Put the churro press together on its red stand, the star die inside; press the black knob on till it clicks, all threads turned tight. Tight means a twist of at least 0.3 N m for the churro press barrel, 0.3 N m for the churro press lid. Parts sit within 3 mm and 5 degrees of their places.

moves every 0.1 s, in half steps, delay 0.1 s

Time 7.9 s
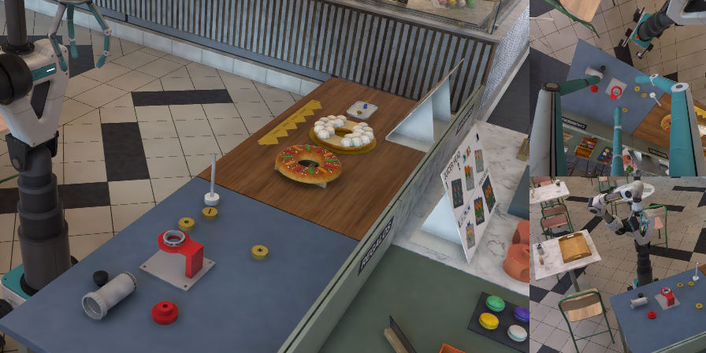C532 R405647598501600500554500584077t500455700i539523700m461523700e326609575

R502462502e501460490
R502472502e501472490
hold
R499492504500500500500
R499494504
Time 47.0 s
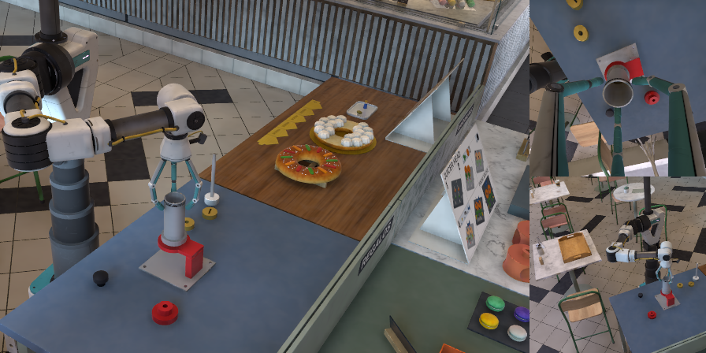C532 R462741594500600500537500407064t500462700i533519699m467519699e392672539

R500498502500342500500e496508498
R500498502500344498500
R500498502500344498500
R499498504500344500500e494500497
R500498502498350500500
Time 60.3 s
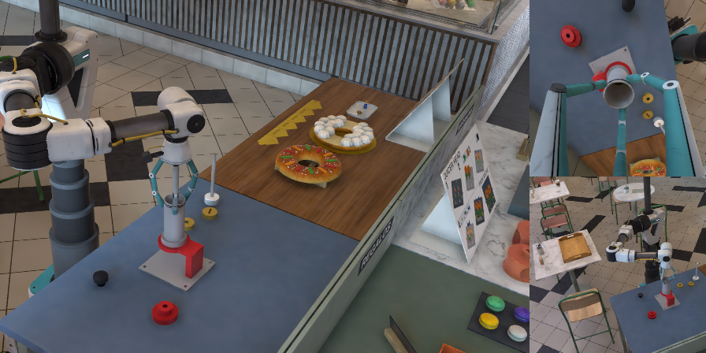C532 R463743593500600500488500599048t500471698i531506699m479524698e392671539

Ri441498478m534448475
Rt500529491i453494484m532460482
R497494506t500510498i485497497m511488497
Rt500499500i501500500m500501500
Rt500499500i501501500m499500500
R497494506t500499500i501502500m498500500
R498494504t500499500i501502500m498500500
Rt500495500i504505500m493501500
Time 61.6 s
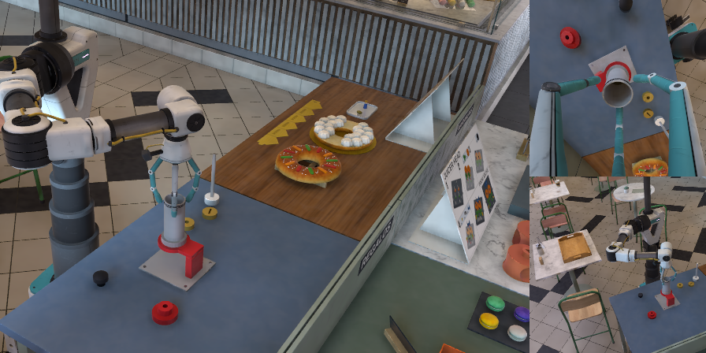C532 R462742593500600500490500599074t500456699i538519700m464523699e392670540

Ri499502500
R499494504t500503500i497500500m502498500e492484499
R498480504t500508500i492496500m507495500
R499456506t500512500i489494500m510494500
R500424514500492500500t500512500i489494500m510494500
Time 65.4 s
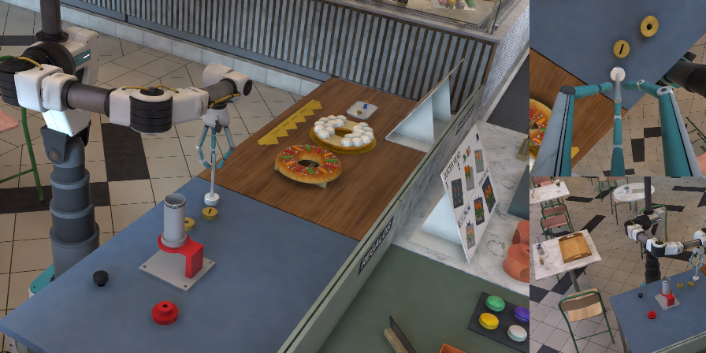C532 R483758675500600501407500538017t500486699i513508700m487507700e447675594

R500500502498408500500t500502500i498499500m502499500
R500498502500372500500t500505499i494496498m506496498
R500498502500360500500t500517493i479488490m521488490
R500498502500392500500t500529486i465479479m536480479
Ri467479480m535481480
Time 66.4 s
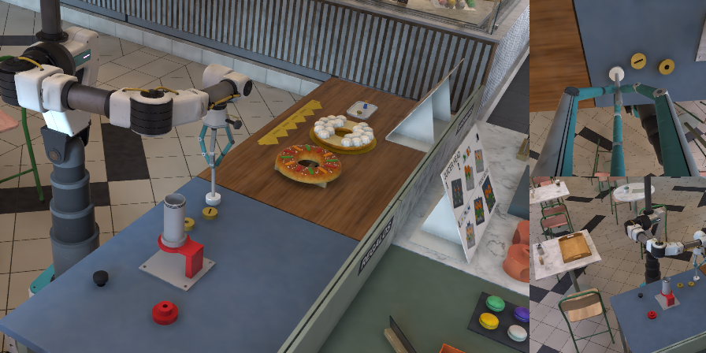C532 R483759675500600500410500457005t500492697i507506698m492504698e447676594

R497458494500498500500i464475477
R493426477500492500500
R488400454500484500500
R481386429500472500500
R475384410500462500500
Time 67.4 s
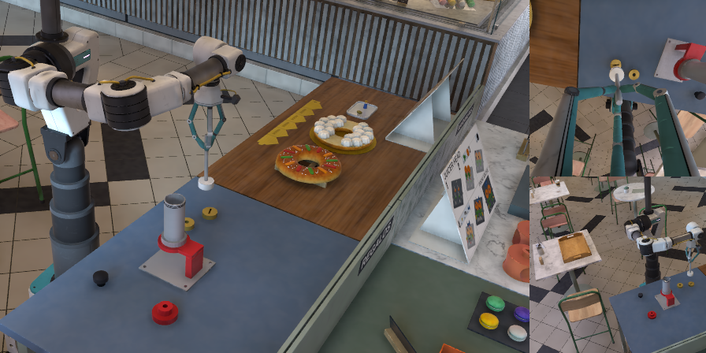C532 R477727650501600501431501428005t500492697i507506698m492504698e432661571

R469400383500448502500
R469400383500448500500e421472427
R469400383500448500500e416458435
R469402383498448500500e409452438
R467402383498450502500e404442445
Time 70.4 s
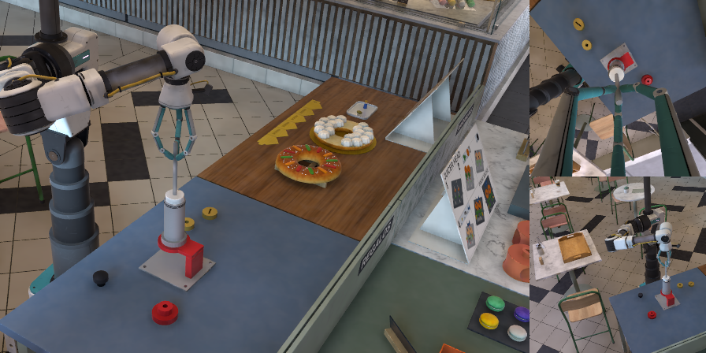C532 R462704592500600500496500400005t500492697i508505698m493505698e392652543

R498508504
R498524504
R498548504t500526489m538478477
R499570506
R499590508
R499600510e494540487
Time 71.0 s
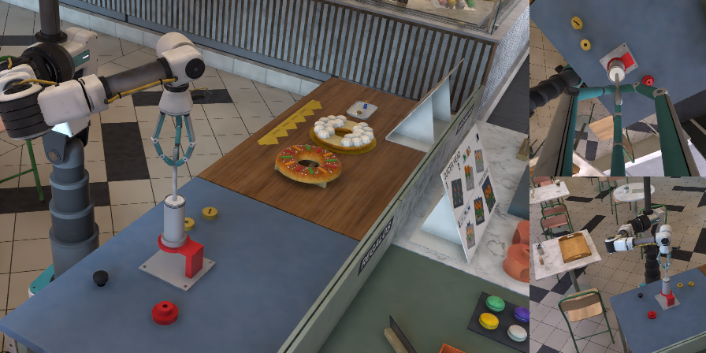C532 R462714592500600500496500400005t500491698i508505698m493505698e392657542

R497598510t500526489i465476478m537480478e493536489
R497586510
R497566508t500525489m536480479
R499544506
R499524504i466477479m535480479
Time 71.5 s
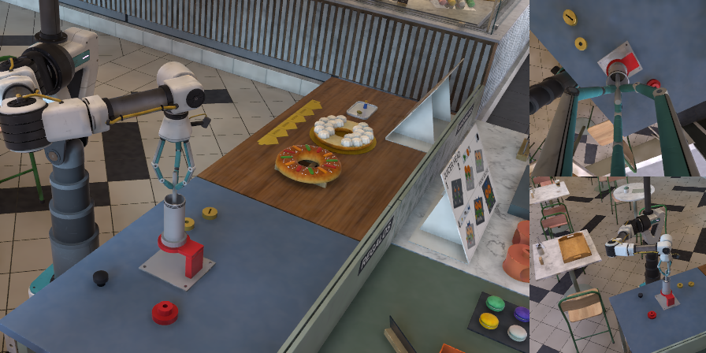C532 R462729593500600500496500400005t500491698i508505698m493505698e392662540

hold
R498502504
Rt500526489i465477478m536480479
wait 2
R500498502t500514495i481487491m519489491
R500496502t500499500i500500501m500500501
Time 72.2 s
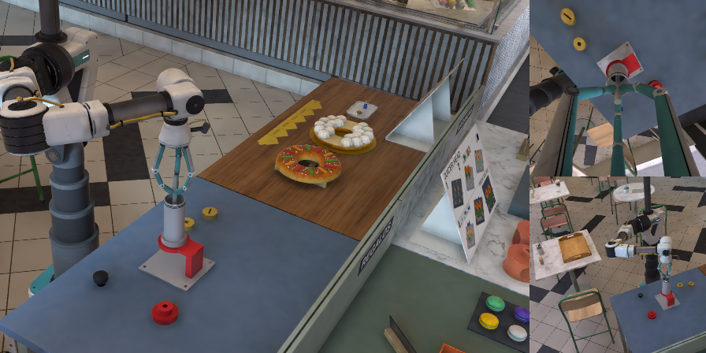C532 R462731594500600500496500400005t500491698i508505698m493505698e392663540

R500494502i501500500m499500500
R499492504t500499500i501501500m499501500
R499478504t500499499i501501499m499501499
R498456504t500498500i502501500m499501500
R498420500500496500500t500490500i508505500m491505500
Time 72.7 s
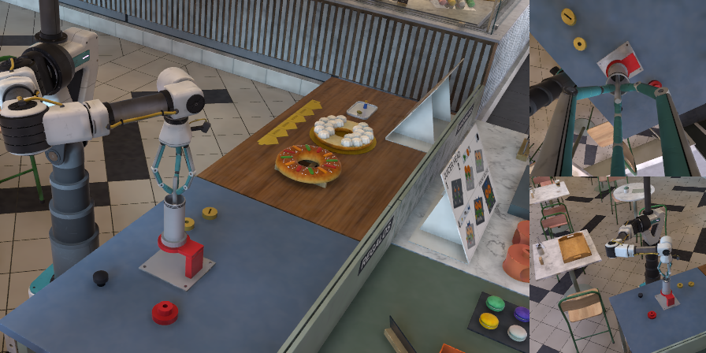C532 R462729593500600500496500400011t500488698i511506698m490506698e392662541

R497394490500490500500t500484501i513507501m486508501
R500394456500482500500t500481501i517509501m483510501
R501414417500472500500t500482501i517509501m483509501e461478491
R503458385500466500500t500482501i516510501m484509501
R503502369500460500500t500483500i516510500m484509500
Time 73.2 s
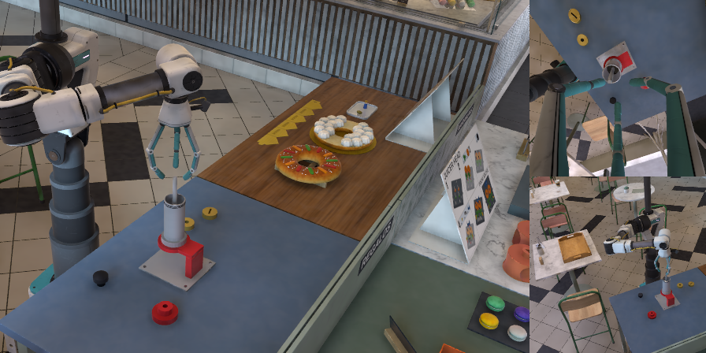C532 R463712583500600500508500400065t500460699i534519700m467519700e387657540

R502550375500458500500t500489500
R500586389498458500500
R500612409498458500500
R500626425498458500500
R500636436498458500500
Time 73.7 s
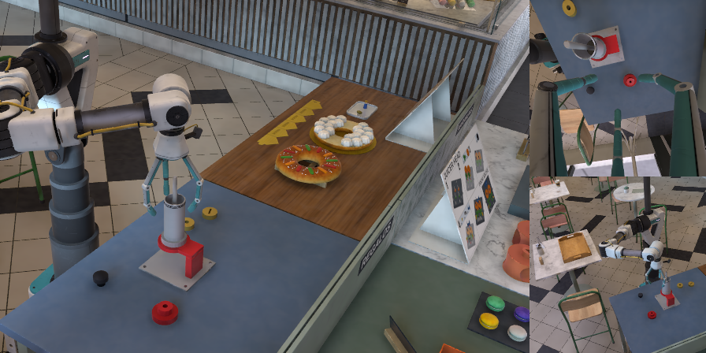C532 R463728562500600501535501406089t500449699i544526699m456525699e379666536

R502640442498458500500e479550487
R499642443498458500500e481544491
R499640445498458500500
R499642447498458498500
R500642452500460498500
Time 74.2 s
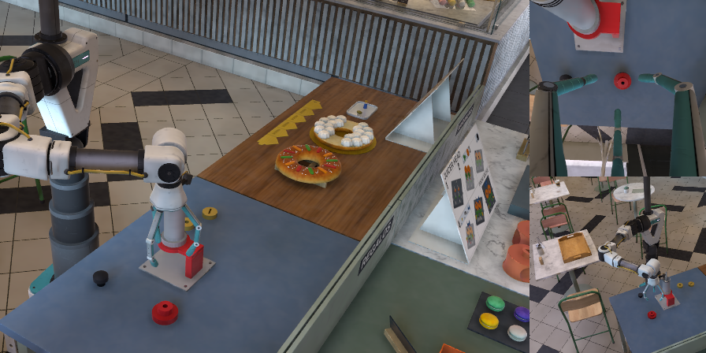C532 R463755550499600500560500420089t500449699i544526699m456525699e376675534

R499644458500466498500
R498642466500472500500
R499628478
R500608488
R499582496498496498500
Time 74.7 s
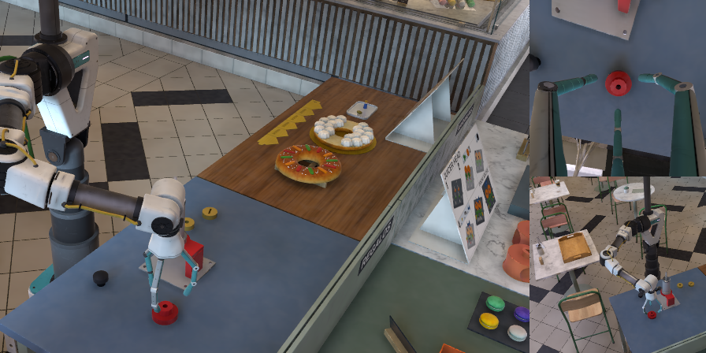C532 R463784543499600501573501432089t500449699i544526699m456525699e378685535

R498556502
R498532502
hold
hold
hold
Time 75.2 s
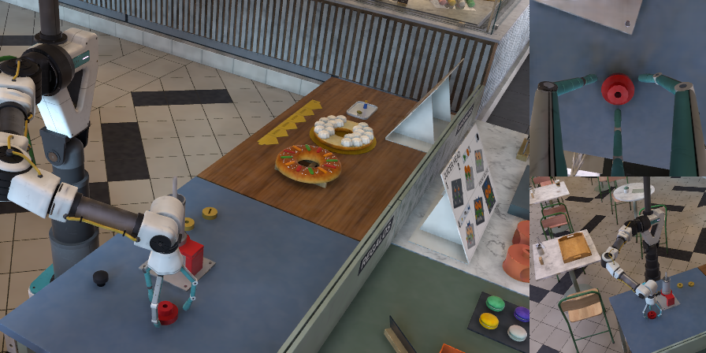C532 R463790543500600500574500432089t500449699i544526699m456525699e379688535

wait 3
R500500502t500505500i496497500m504497500
R500504502
R500506502t500505500i496497500m504498500
R500506502t500505500i496498500m504498500
Rt500505500i496498500m504498500
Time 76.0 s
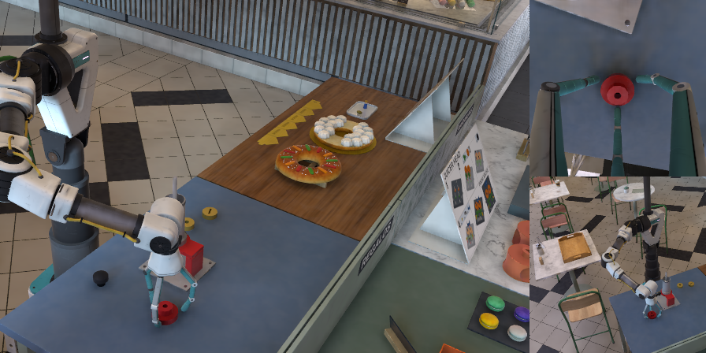C532 R463791543500600500573500432078t500455699i540523699m461523699e379688535

Rt500505500i496498500m504498500
Rt500505500i496498500m504498500
Rt500505500i496498500m504498500
Rt500505500i496498500m504498500
Rt500505500i496498500m504497500
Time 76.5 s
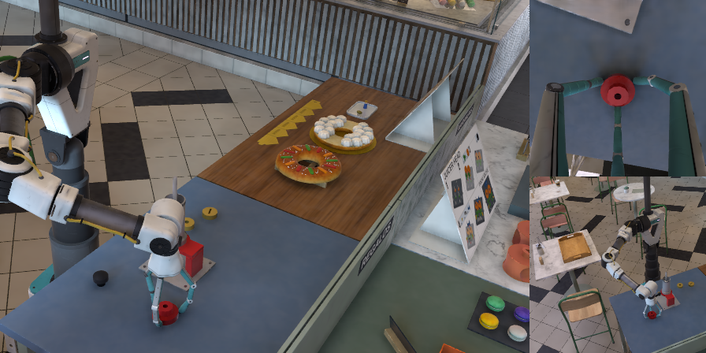C532 R463791543500600500573500432064t500463700i534519699m466520699e379688535

Rt500499500i496498500m500499500
R498494504t500506499i493496499m508495499
R498480504t500517496i480488495m521488495e498492500
R497458506t500528492i468481489m534481489e494480497
R498424512t500529492i465479488m536479488
R497392520t500527493
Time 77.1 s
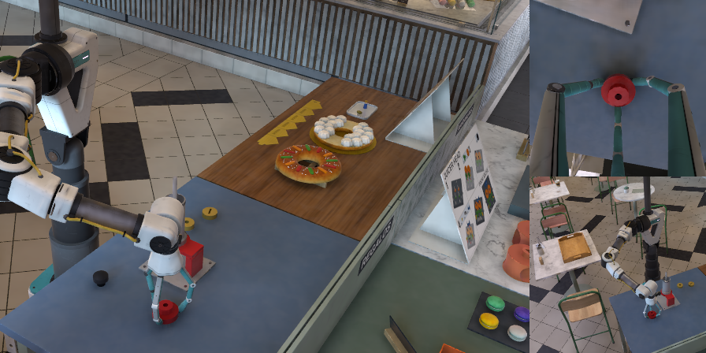C532 R463788543500600500574500432059t500466698i532519699m468520699e379686535

R498368530t500526493m535478488
R499356538i465479488
R498352544
R498352548
R496352550e502450500
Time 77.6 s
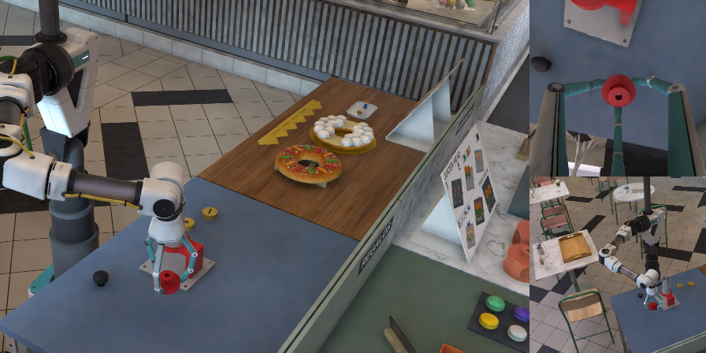C532 R463763549501600500574500432059t500466698i532519699m468519699e376678534

R497352552
R497352554500496502500
R497356552500490502500
R496370548500478502500
R497388542500464500500
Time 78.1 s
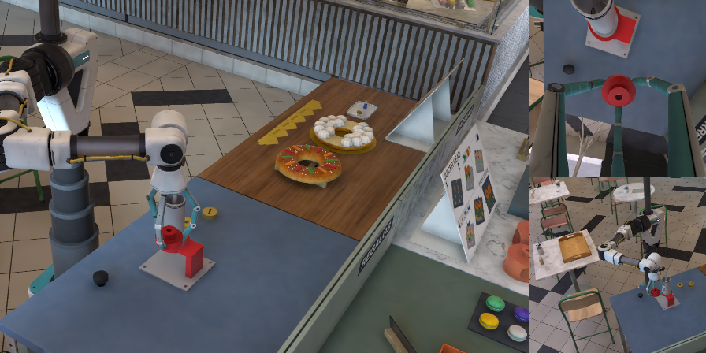C532 R463736558500600500575500434059t500466698i532519699m468519699e378668535

R497404538500456500500
R497412538500450500500
R499418540500448500500e517466510
R498422546500448500500
R497428552500448502500
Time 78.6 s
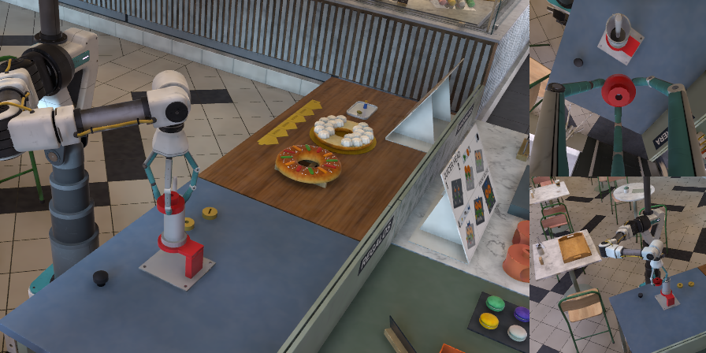C532 R463718566500600500591500459059t500466698i532519699m468519699e381662537

R496436560500448502500
R497452570500448502500
R496468578500448500500
R495486584500448500500
R495500586500448500500t500525494m536479488
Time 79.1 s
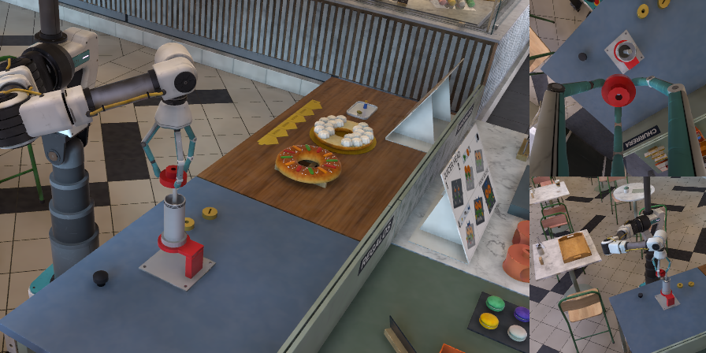C532 R463708578500600500600500493059t500466698i532519699m468519699e387658540

R497518586500450500500
R496534580502456500500
R496542562502468500500
R497542540e504512499
R497530520500492500500e497510496
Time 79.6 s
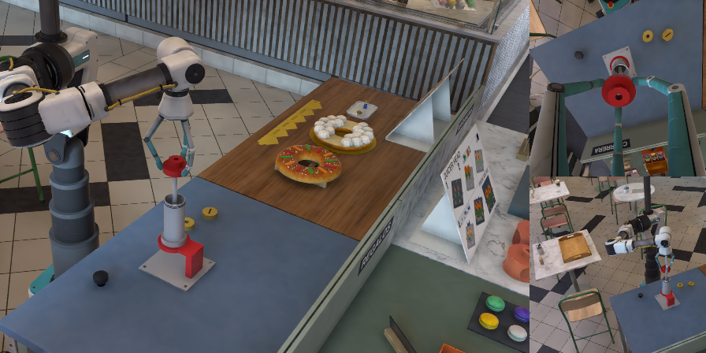C532 R462714593500600500597500523059t500466698i532519699m468520699e393659542

hold
Ri464480488
hold
hold
hold
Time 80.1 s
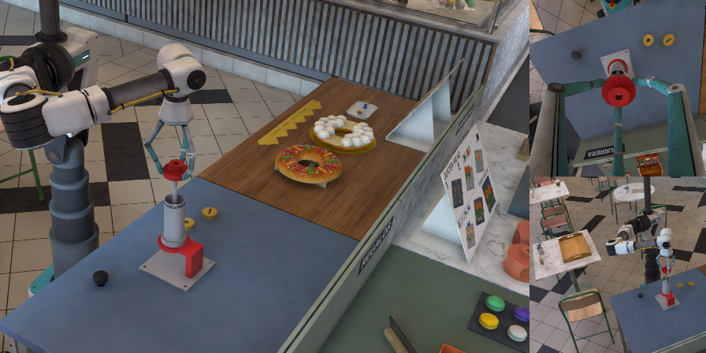C532 R462716593500600500597500524059t500466698i531519699m468520699e393660541

hold
R498506504
R496514503
R496524503
R496528503
R496532503
R498536502
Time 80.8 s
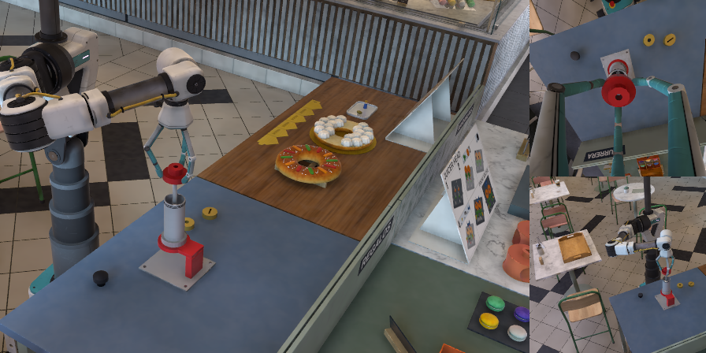C532 R462721593500600500597500524059t500466698i531519699m468520699e392662541

R498548502
R500560502
R500566502
R500564502
R500554502
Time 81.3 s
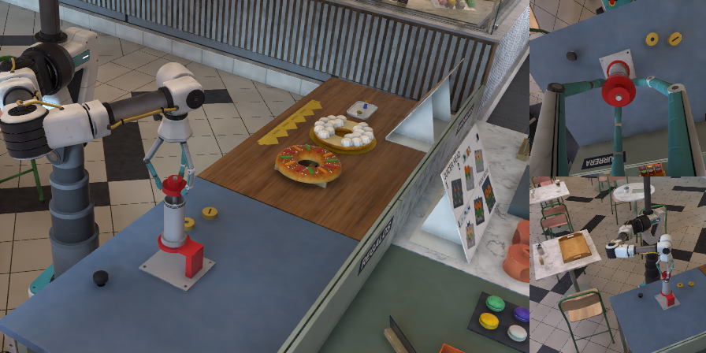C532 R462732593500600500597500524059t500466698i531519699m468520699e392667540

R498540504500506498500
R499522504500544498500e492504497
R497510506500590500500e492496497
R499504504500626500500e496494499
R499504506500646500500
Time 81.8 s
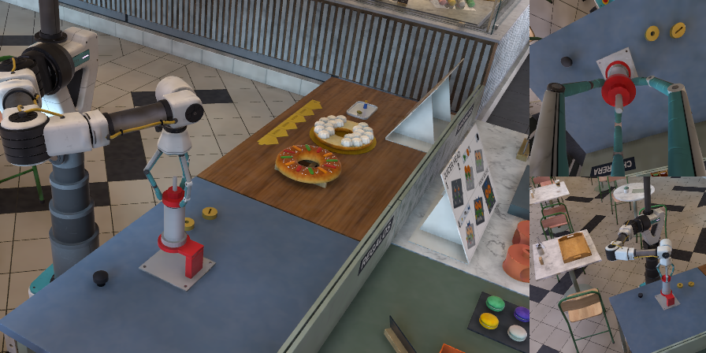C532 R462737593500600500600500490059t500466698i532519699m468520699e392668540

R499502504500652500500
R499502504500656500500e500494502
R501502504502656500500i463481487m536479487
R501502504502656500500
R499502504502656500500e494492499
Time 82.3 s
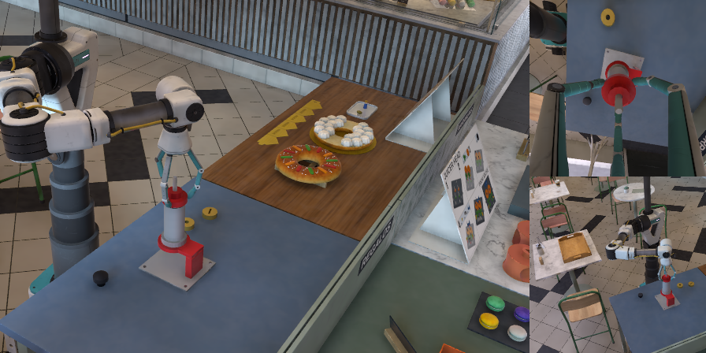C532 R462737594500600500553500415059t500466698i532519699m468519699e392667540

R501502504500656500500
R501502504500656500500
R502502502500656500500
R500502502502658500500e494492499
R500502502502658500500
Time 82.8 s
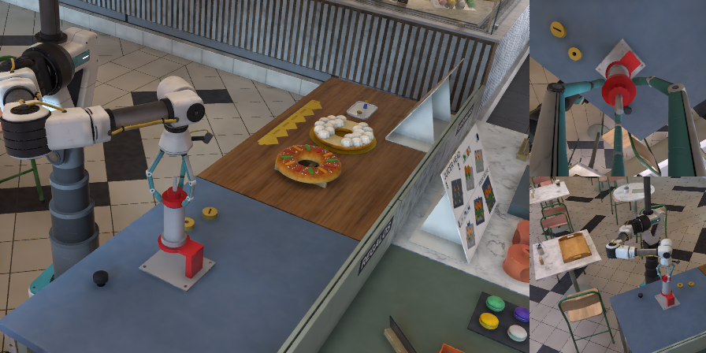C532 R463737594500600500447500415059t500466698i532519699m469520699e392665540

R500502502500658500500
R500502502500656500500
R500502502500656500500i462483487
R498502500500656500500e494494499
R498502500500656500500
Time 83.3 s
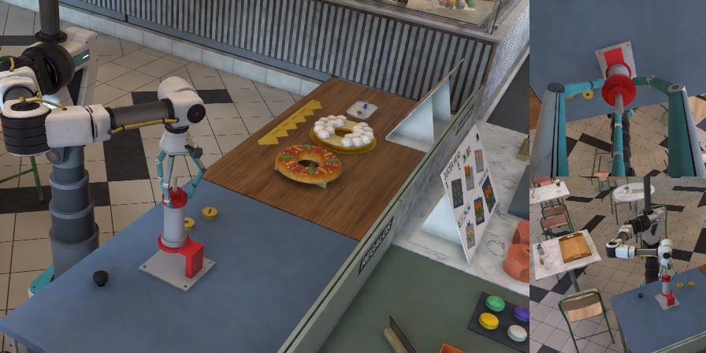C532 R463737593500600500400500492059t500466698i532519699m469520699e392663540

R498502502500656500500
R498502502500656500500e492488499
R498500502500656500500
R498500502500656500500
R496500503500656500500
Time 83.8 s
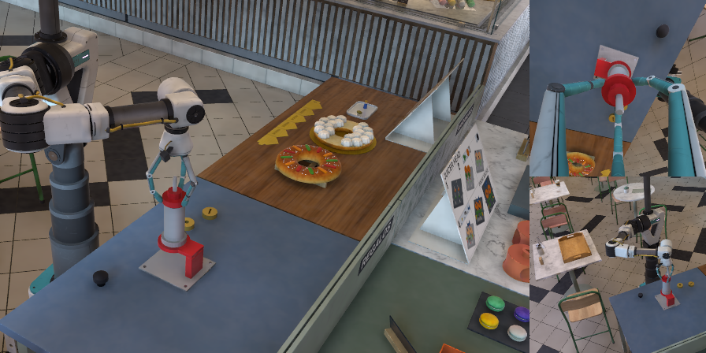C532 R463737593500600500442500581059t500466698i532519699m468519699e391661541

R496500503500656500500
R496500503500658500500e492492499
R498500504500658500500
R498500504500650500500
R498500504500610500500
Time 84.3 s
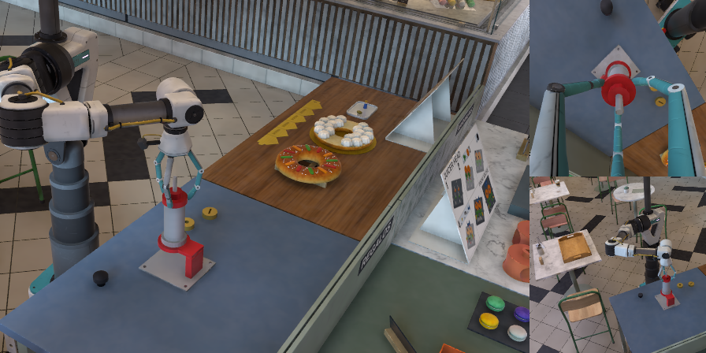C532 R462737593500600500540500592059t500466698i532519699m468519699e391659541

R498500504500566500500
hold
hold
hold
hold
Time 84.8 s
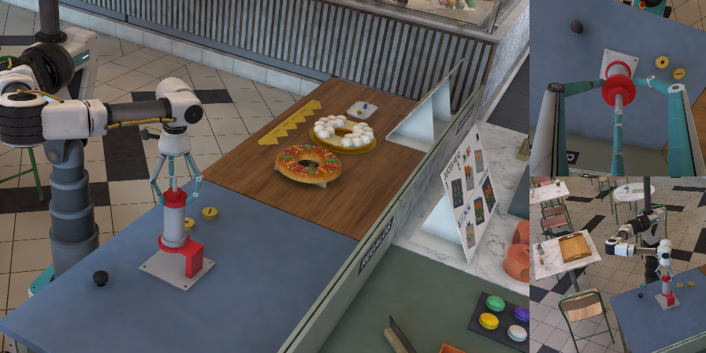C532 R462737593500600500571500570059t500466698i531519699m468519699e391659541

R501498504t500518496i472486492m528485492
R501498506t500506499i490495498m510495498
Rt500499500i501500500m499500500e500494502
R501498506500492500500t500499500i501501500m499501500
R501498504500454500500t500499500i501502500m499501500
R501498504500410500500t500499500i502502500m499502500
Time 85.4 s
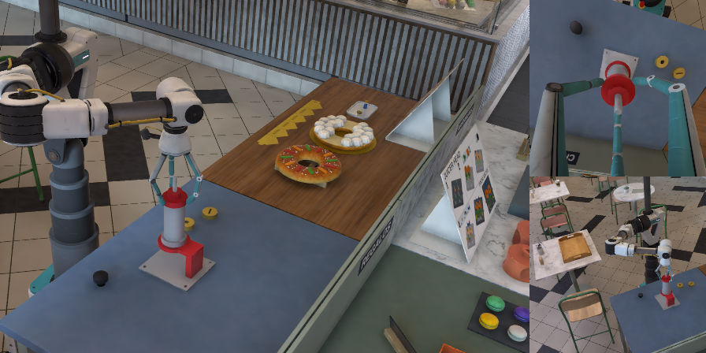C532 R462737593500600500567500574064t500463699i533520699m466520699e391658541

R500498502500372500500t500495500i504502500m496503500
R500496502500354500500t500494500e497514496
R498496502500346500500m498501500
R498496504498344500500t500498501
R498498504498344500500
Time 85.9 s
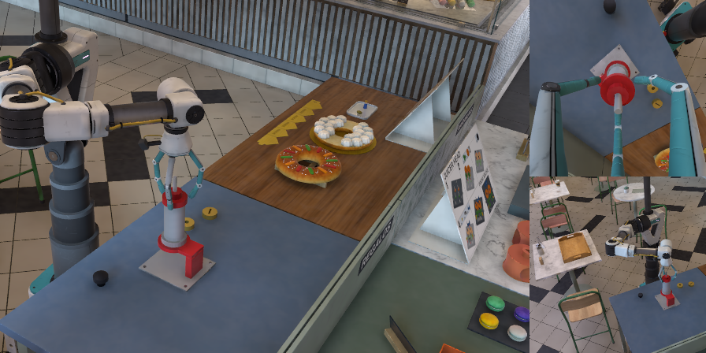C532 R462737593500600500493500600074t500456699i537522699m462522699e391660541

R499498504500344500500e497512496
R499498504500344500500
R500498502500342500500
R498498502500342500500
R498498502500342500500e495512495
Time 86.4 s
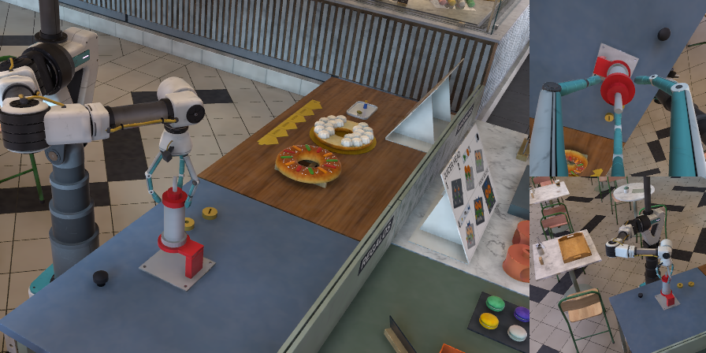C532 R462737594500600500410500544074t500456700i537522699m462522699e392663540

R500498502500344500500
R499498504500344498500
R499498504500344498500e496510498
R498498504500342500500
R498498502500342500500
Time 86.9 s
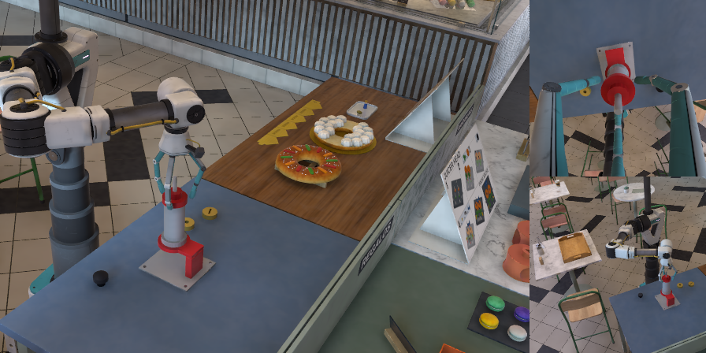C532 R463737593500600500423500437074t500456700i537522699m462522699e392664540

R498498504500342500500
R500498502500344500500e496508498
R500496502500344500500
R498498504500344500500
R498498504500342500500
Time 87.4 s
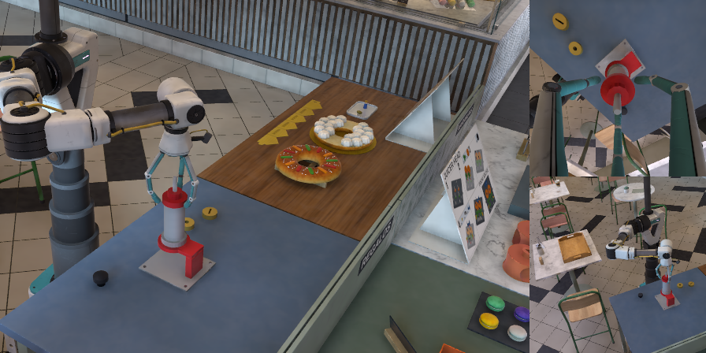C532 R462737593500600500505500400074t500456700i537522699m462522699e392666540

R498498504500342500500e496508498
R500496502500344498500
R500498502500344500500
R500498502500344500500
R498498502500342500500e496510498
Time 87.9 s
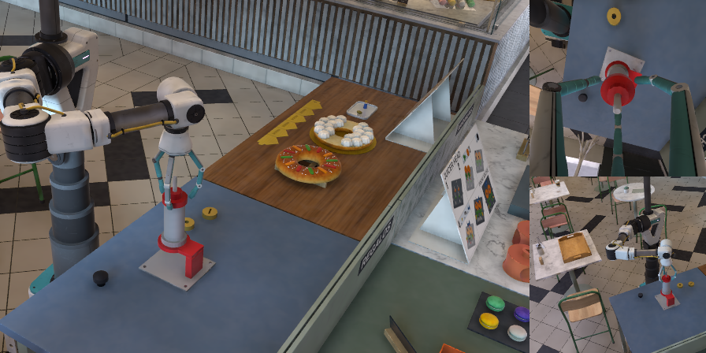C532 R462737593500600500593500464074t500456700i537522699m462522699e392668540

R499498504500350500500
R498496504500390500500
R498498504500434500500
R499498504
hold
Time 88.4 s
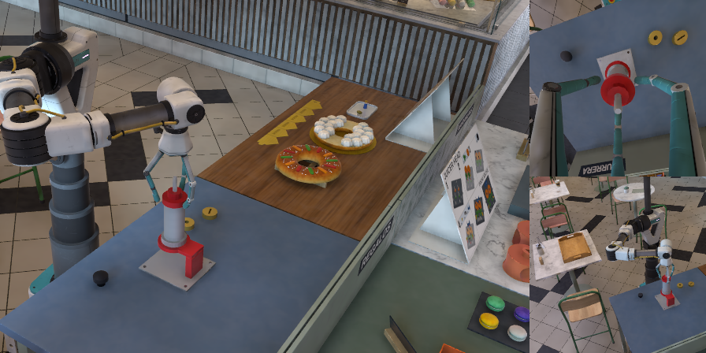C532 R462737593500600500595500530074t500456700i537522699m462522699e392669540

hold
hold
R498500502t500503500i498498501m502498501
Rt500505500i496497501m504497501
Rt500505500i496497500
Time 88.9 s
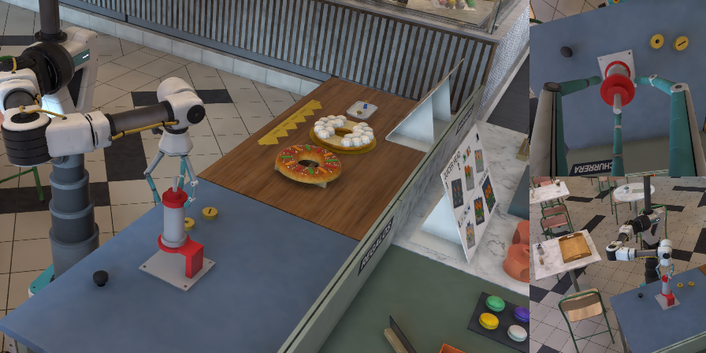C532 R462737593500600500595500532069t500459700i535520700m464521700e392669540

R498500504500508500500t500505500i495497500m505497500
R499498504500546500500t500505500i495497500m505497500
R499498504500592500500t500501500i499500500m501499500
R499498504498628500500t500508499i490495498m510493498e496492499
R499498504498646500500t500516496i480489494m520487494
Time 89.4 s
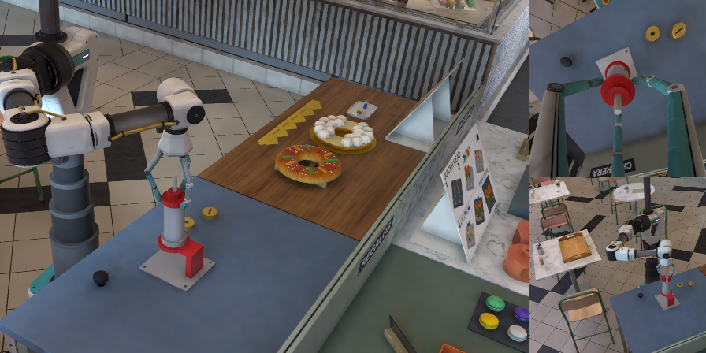C532 R462737593500600500600500497063t500463700i533518700m467519700e392669540

R499498504498654500500t500523494i472485491m528483491
R499498504500656500500e492494497
R499498504500658498500t500521495i473486492
R500498502500658500500m526482492
R498498502500658500500e492488499
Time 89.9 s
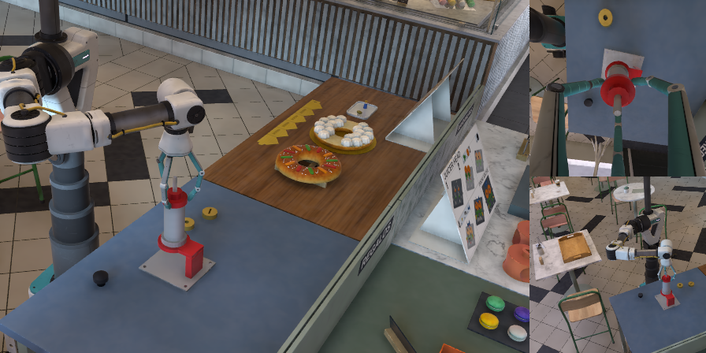C532 R462738594500600500540500408060t500464699i531518699m468519699e392667540

R500498502500656500500
R498496502500656500500
R498498502500656500500
R498498502500658500500
R498498504500658500500e494490499
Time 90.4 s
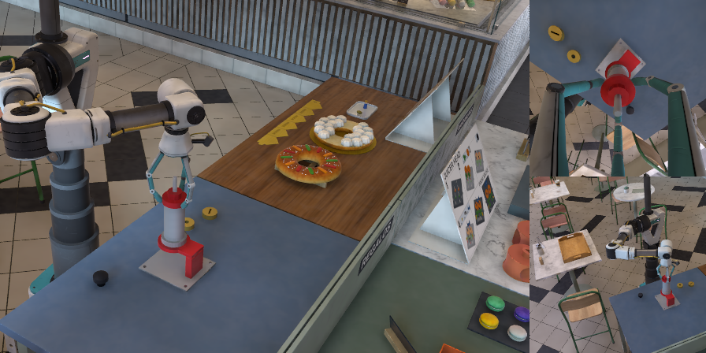C532 R463738593500600500441500419060t500464699i531518699m468519699e392666540

R498498504500658500500
R498496504500656500500
R498498504500656500500
R498498504500656500500
R498498504500658500500e494492499
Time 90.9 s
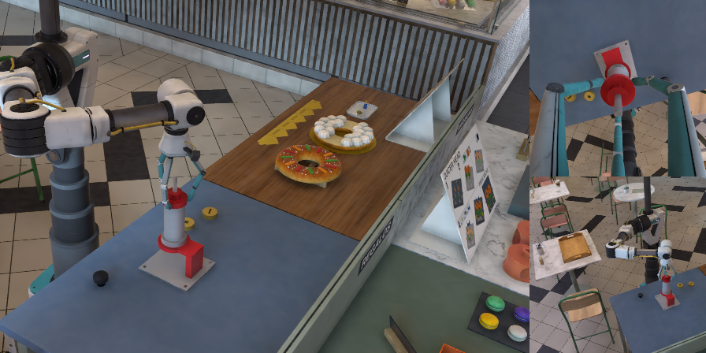C532 R463738593500600500400500499060t500464699i532518699m468519699e392664540

R498498504500658500500i472487492m526481492
R498496504500658500500
R498496504500658500500e496488501
R499498504500656500500
R499498504500656500500
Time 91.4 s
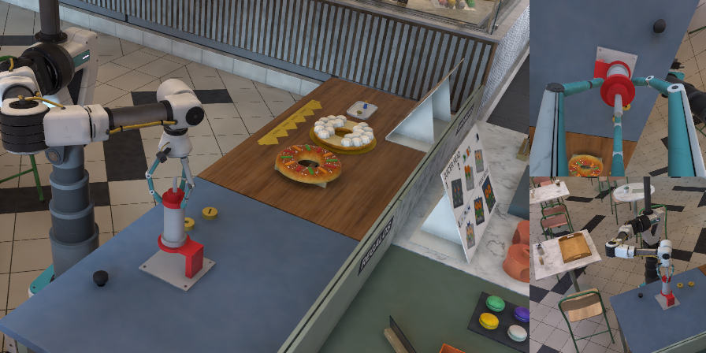C532 R462738593500600500458500591060t500464699i531518699m468519699e391661540

R499496504500656500500
R499496504500658500500e498492502
R499498504500658500500
R499498504500650500500
R499496504500612500500
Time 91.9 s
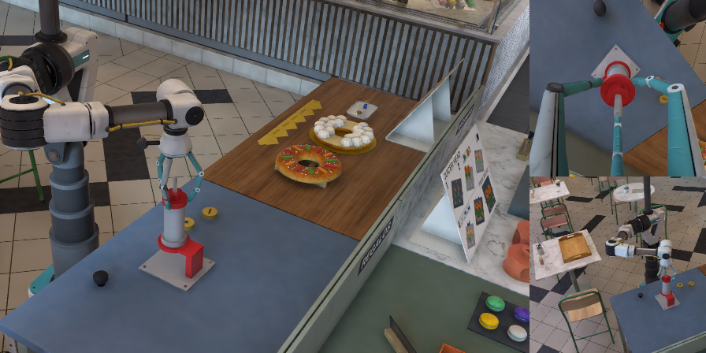C532 R462738593500600500548500588060t500464699i531518699m468519699e391660541

Re494492499
hold
hold
hold
hold
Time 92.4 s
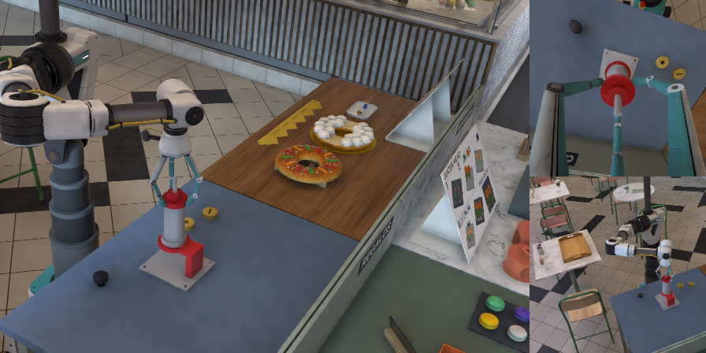C532 R462738593500600500571500571061t500463699i531518699m468519700e391658541

Rt500516497i480490495m520486495
R499494504t500505499i493497499m507495499
Rt500499500i501500500m499500500
R499494504500494500500t500499500i501501500m499501500
R500494502500456500500t500499500i501501500m499501500
R500496502500410500500t500499500i501501500m498501500
R500498502500372500500t500496500i504502500m496502500
R500498502500354500500t500495500i504502500e497514496
